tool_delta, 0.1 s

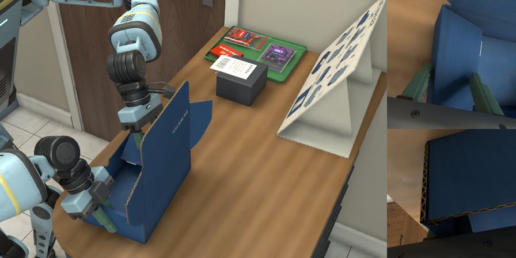R -177 895 663, 47 86 -20, 40 -1 92, 9. L -99 859 862, 26 90 -35, -48 -19 -86, 57. Base. Camera 923, 0 68 73, 100 0 0

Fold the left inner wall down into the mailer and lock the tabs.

R503502505499500501495 L494503516518510502498 B500500500
